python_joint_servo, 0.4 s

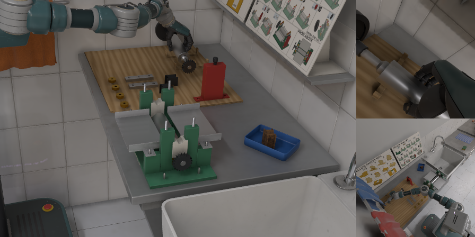R joints 81 -3 -93 50 53 -59 65, 710 144 926, 0 8 -100, 100 2 0, 41, tips 17 18 124, 22 75 125, 4 74 125, -12 73 121, -27 71 109. Torso joints 722. Base. Camera -32 -1655 1739, 34 79 -51, 93 -36 6
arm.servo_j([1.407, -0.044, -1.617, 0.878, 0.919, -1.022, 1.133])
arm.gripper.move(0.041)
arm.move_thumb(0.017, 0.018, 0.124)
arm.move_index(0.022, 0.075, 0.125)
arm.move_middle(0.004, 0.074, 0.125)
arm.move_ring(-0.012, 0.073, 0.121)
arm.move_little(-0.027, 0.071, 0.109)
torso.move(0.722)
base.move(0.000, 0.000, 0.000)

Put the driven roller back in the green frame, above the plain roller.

arm.servo_j([1.417, -0.038, -1.610, 0.890, 0.922, -1.034, 1.131])
arm.gripper.move(0.026)
arm.move_thumb(0.019, 0.065, 0.104)
arm.move_index(0.021, 0.047, 0.117)
arm.move_middle(0.005, 0.060, 0.121)
arm.move_ring(-0.012, 0.067, 0.120)
arm.move_little(-0.027, 0.069, 0.109)
